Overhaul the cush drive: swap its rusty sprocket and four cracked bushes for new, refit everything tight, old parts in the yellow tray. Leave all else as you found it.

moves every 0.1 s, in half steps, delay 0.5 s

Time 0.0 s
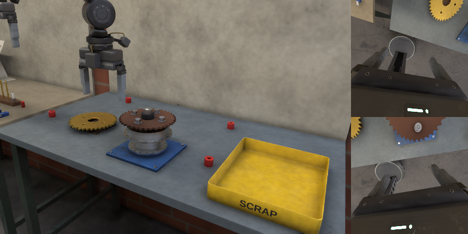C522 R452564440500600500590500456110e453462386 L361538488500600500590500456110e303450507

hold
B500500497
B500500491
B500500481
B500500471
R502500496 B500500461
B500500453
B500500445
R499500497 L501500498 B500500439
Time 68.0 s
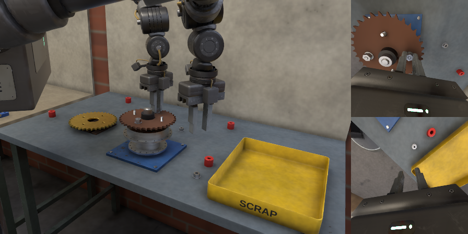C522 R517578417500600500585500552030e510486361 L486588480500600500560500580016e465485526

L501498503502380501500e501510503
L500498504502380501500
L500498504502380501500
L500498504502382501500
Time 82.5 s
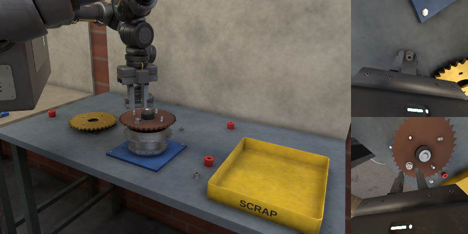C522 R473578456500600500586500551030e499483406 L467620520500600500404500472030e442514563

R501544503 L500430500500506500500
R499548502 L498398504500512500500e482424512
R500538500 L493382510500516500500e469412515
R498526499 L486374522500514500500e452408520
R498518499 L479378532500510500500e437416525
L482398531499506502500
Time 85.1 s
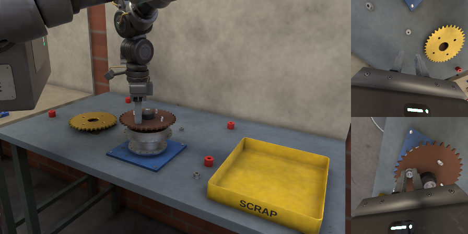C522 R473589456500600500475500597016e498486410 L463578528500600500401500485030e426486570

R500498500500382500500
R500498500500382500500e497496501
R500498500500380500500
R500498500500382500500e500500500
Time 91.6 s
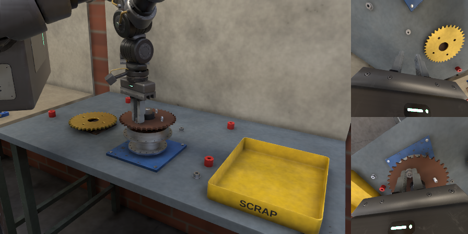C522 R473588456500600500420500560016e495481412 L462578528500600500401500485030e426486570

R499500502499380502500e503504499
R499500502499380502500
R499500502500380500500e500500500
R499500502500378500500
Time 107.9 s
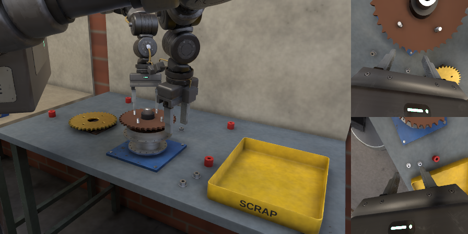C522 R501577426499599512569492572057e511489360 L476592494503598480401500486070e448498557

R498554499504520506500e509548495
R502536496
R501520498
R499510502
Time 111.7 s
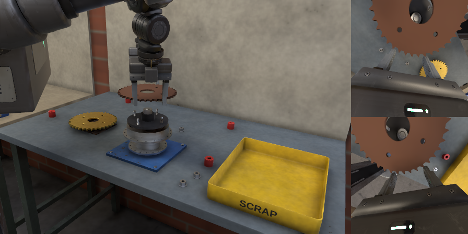C522 R483570444497598517599500515071e509485378 L476570491503598482401500485070e445482554

B502500499
B504500498
B506500497
B507500497
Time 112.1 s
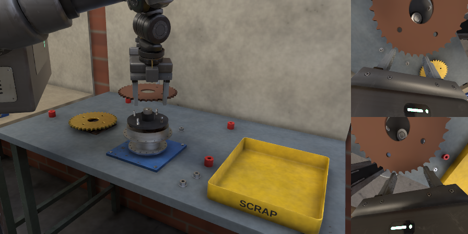C522 R484570444497598517599500515071e509485378 L477570491502598482401500485070e445482554

B508500497
B509500496
B510500496
B510500495
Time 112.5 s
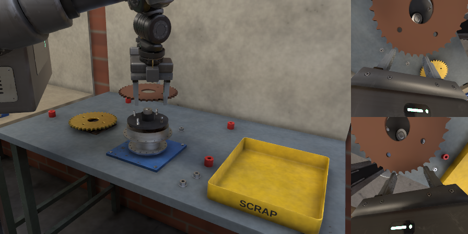C522 R484570444497598517599500514071e509485378 L477570491502598482401500486070e446482554

B510500495
B510500495
B510500495
B510500495
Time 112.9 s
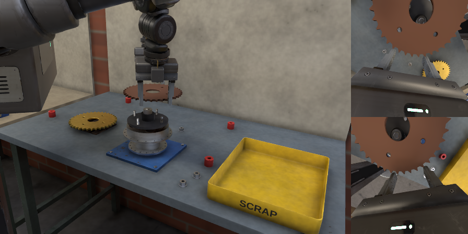C522 R488570444497598517599500513071e512485377 L482570491502598482401500487070e451482554

B509500496
B508500497
B506500497
B505500497
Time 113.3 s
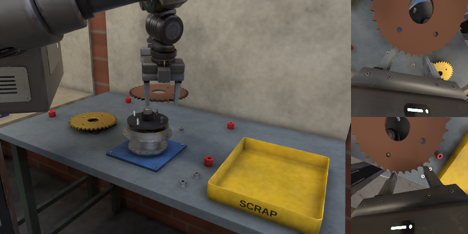C522 R492570443498598517599500512071e515485376 L487570491502598482401500488070e457482554

B504500498
hold
B501500499
hold
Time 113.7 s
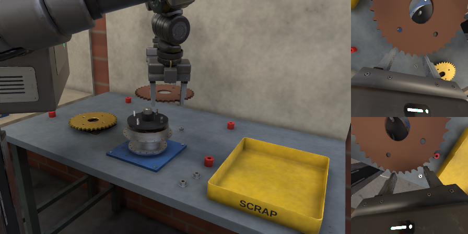C522 R497570443498598517599500511071e519485376 L491570490502598482401500489070e462482554

B502500498
B504500497
B506500497
B507500497
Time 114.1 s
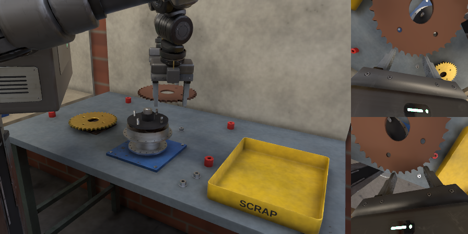C522 R498570443498598518599500510071e520485376 L493570490501598482401500490070e464482554

B508500497
B509500496
B510500495
B510500495
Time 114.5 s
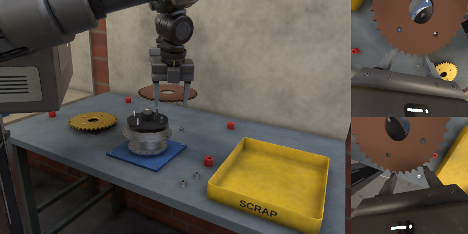C522 R499570443498598518600500510071e521485375 L494570490502598482400500490070e466482554

B510500495
B511500495
B511500495
B510500495
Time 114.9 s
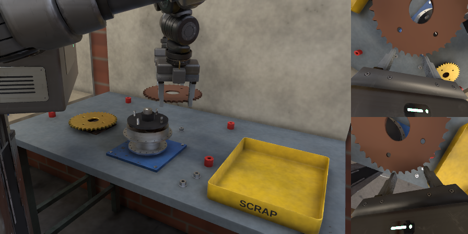C522 R502570442498598518600500509071e523485375 L498570490501598482400500491070e470482554

B510500495
B510500495
B509500496
B507500496
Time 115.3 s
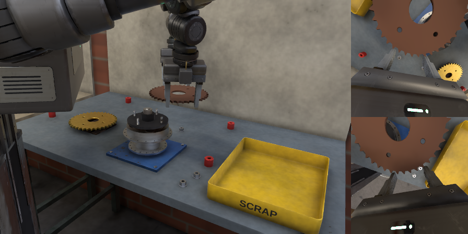C522 R507570442499598518600500507071e527485374 L504570489501598482400500493070e477482554

B506500497
B505500497
B504500498
hold
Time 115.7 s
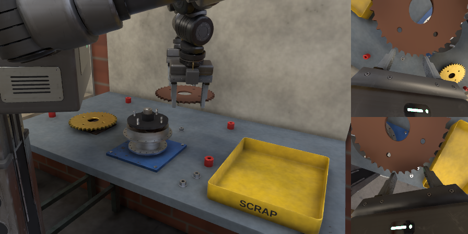C522 R511570441499598518600500506071e530485373 L509570489501598482400500494070e483482554

hold
hold
hold
R518494504507498499500 L516496468494498499500
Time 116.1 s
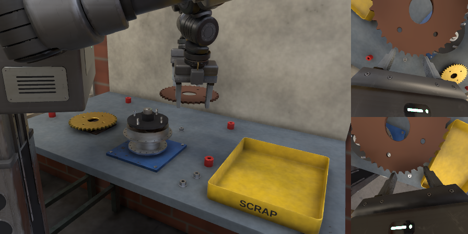C522 R514570441499598518600500505071e532485372 L512570488500598482400500495070e487482554

R543494491507496499500 L538496453494494499500
R569496472508492501500 L559496434494492499500
R585498461508490501500 L573496423494490499500
R591496457507488499500 L577496418495488498500
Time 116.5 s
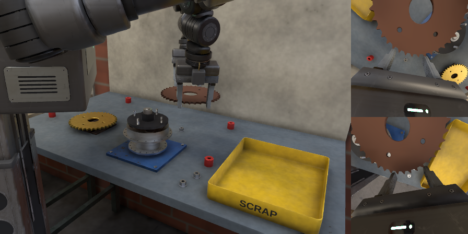C522 R515570440499598518600500505071e533485372 L513570488500598482400500496070e487482554

R593496458507488499500 L577496418493486497500
R589494461507488499500 L577494420493488497500
R589496461506488501500e495500463 L579494421493488497500e537504420
R590496459506488501500 L579494419493488497500
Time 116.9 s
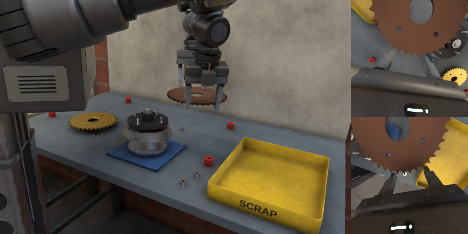C522 R523570436498598518600500508071e533486365 L519570483501598482400499492070e492482548

R593496458506488501500 L582494418493486495500
R590496459506488501500 L580494417493486495500
R589498461504488500500 L579496419493486495500
R587504462505488498500 L579504421493486497500
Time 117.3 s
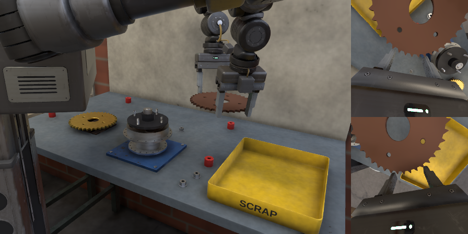C522 R542570423496598518598500517071e532488352 L534570470502598482401499483071e501484533

R583516466505488498500 L574516426493486497500
R559548480504490500500 L557546440495490496500
R533578495 L536574457
R509598508 L519594471
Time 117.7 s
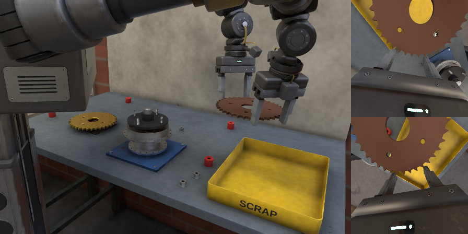C522 R562570411494598518597501526071e532487349 L549570457504598483403499474071e507485515

R498598514e510560507 L509596480e508566491
R492586518 L505584485e505556493
R490568517 L503566484
R491550516 L504548482
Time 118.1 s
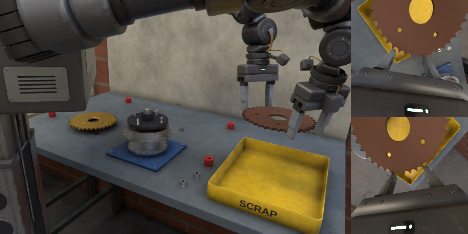C522 R579574400494598517594500534071e533491354 L563575445505598483406499466071e511492495

R493534516 L504532482
R494518519 L505516485
R492508518 L503506484
hold
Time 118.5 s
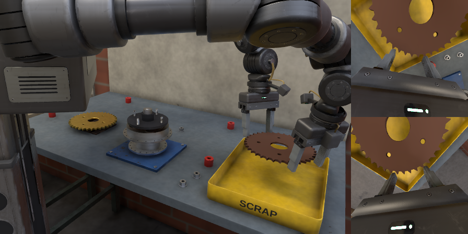C522 R581594399494598517594500534071e535503355 L565595444505598483406499466070e513505491

R492498518
hold
hold
R493514521 L504512486
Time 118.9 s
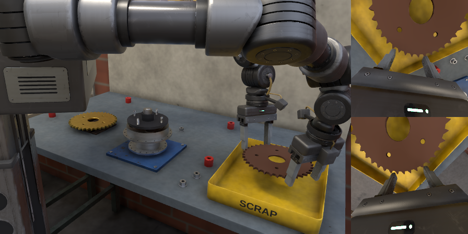C522 R581603399494598517594500534071e536508356 L565603444506598483406500466071e513511490

R492532523 L503530488
R490552522 L503550488
R494558519 L505556485
R492552518 L504550482
R492538518 L504536482
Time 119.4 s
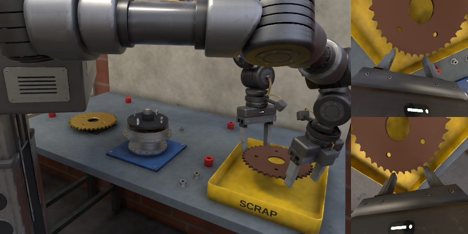C522 R581603399494598517594500534071e536509356 L565604444506598483406500466071e513511490

R492522518 L503520484
R492514518 L503510484
hold
hold
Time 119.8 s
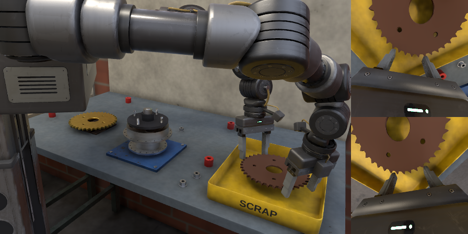C522 R581613399494598517594500534071e536516359 L564613444506598483406500466071e513519488

hold
R494498513 L503498488
R496498509 L501498492
R498498504 L499498497
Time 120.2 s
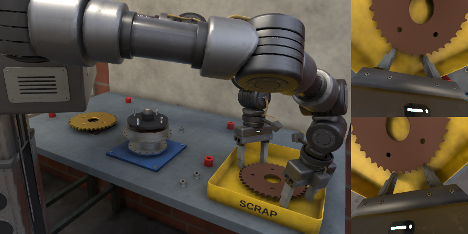C522 R581619399494598517594500534071e536520361 L564619444506598483406500466070e512524486

R500498500 L497498501
R500496496504500502500 L495498507
R501494492 L496496509
R502486490 L496488509498500499500
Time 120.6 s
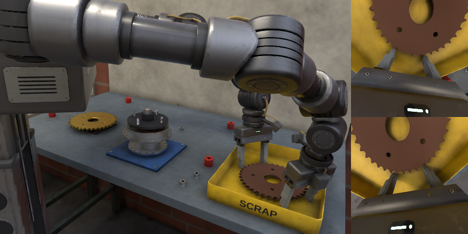C522 R581619399494598517594500534071e536521361 L564619444506598483406500466071e512524487

R503474493 L499472506
R502442496 L499442506e504450521
R501412498 L498414504
R500390496 L498390504
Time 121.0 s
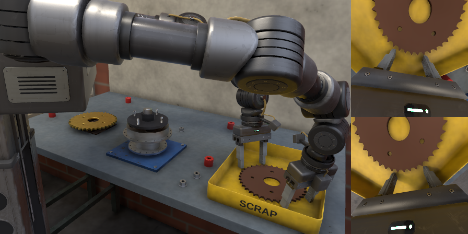C522 R581619399493598519594500534070e536521360 L564619445507598481406500466070e512523490

R497384497e494418484 L496382500
R499378497 L498378504
R500382500 L499384502
R500400500 L499400502
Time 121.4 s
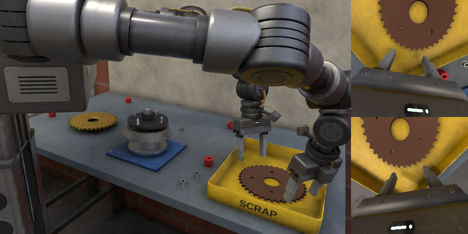C522 R582611398493598520594500534070e536517357 L564611446507598480406500466070e513518494

R500428500 L497428501
R500460500 L499460502
hold
L502500501
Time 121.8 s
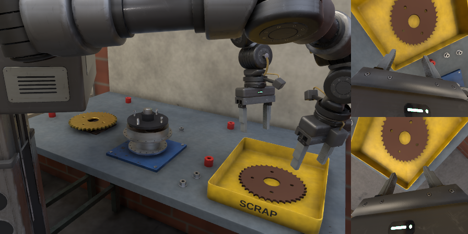C522 R581586397493598520594499534070e535500353 L563586447508598480406501466070e513501499

hold
B500500501
B499500510
B496500525
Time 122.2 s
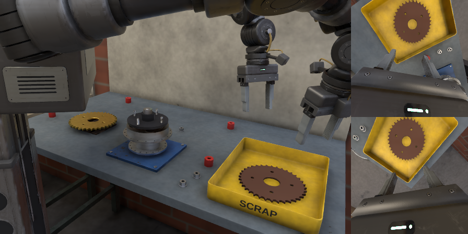C522 R581573397493598520594500534070e533490353 L563573447507598480406500466070e511491500

R500500504 L498500504 B493500543
R499498508 L497500507 B490500557
L497498507 B489499565
Le498492499 B489499565
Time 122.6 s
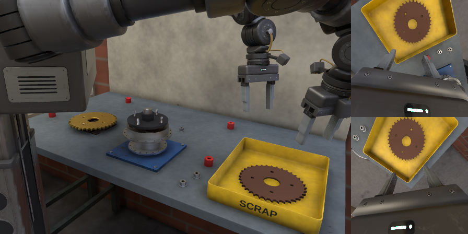C522 R582573397493598520594500534070e533490353 L563573447507598480406500466070e511491499

L498498499 B490499560
B492500550
B494500535
B497500517
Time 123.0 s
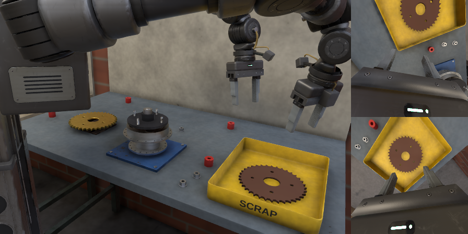C522 R582573420490598519588500547070e538490366 L556574467510598482412500453070e500491509

R502500496 L502500496
R502500495 L502500495
hold
L500500500
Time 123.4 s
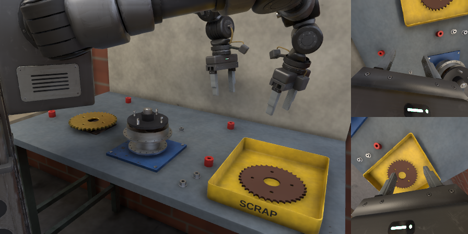C522 R576573447488598516580500561070e543490389 L544573489513598483420500439070e480490522

hold
hold
hold
hold
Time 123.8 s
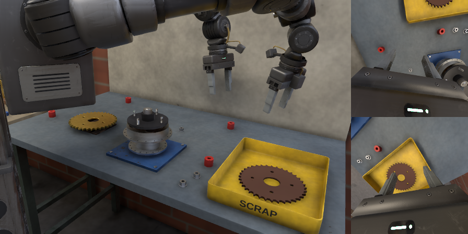C522 R576573449487598516578500562070e544490392 L543573491513598484421500438070e476490524

R472500503498500499497 L477502518
R441500511497500497500 L450504539
R409498519495500496500 L423504565
R386496522495500496494 L404504578
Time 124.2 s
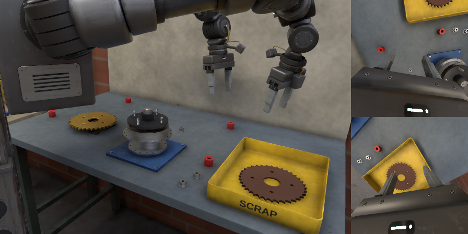C522 R576573449487598516579500562070e544490392 L543573491513598484421500438070e477490524

R377498522495500498500 L396506583e421490610
R377500520495500498497 L397508581e417492599
R377502520493500497500 L397508581e411496592
R377500520493500495497e490486543 L398510582e406500585
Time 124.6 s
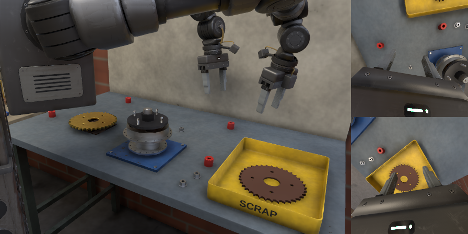C522 R569574450489598515579499562067e544490389 L537574496513598484421500438070e474490530

R375500521493498497500e487486555 L395510585
R377498522495498498496e483488564 L399508580
R379500521495500498500e474490578 L416506566
R377500520493500495497 L437506549
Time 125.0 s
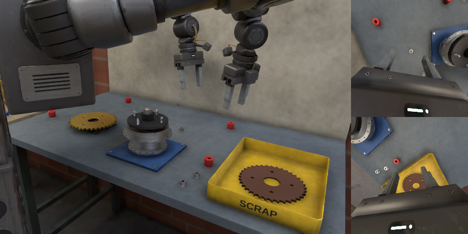C522 R543573455492599511579499562058e544489388 L516576513514598484422501438070e458488553

R379500521493500495500e453470597 L466502527
R382500520495500498500e442464597
R397502516495500498500e445474585
R414500512496500498497 L501500498
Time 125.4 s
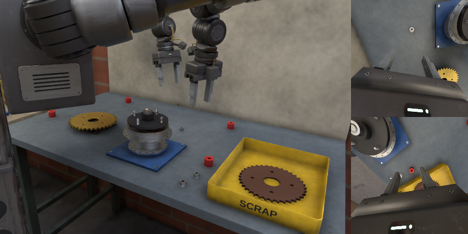C522 R518573460495600507578500562051e541486398 L495577531514598484422501438070e438489570

R439500510496500498500
R459500508
R476500505
R488500501
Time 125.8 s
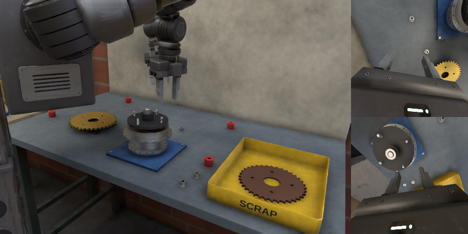C522 R493573465499600502579499562048e532481418 L489578536513598483421500438070e429489575

hold
R498500499
hold
hold
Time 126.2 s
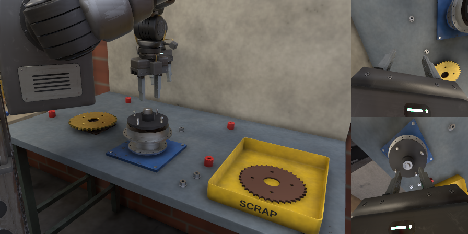C522 R481573467500600500579500562045e524479430 L489578535513598484421500438070e429489575

R502522501
R501544503
R501550503
R501540503
R500528500
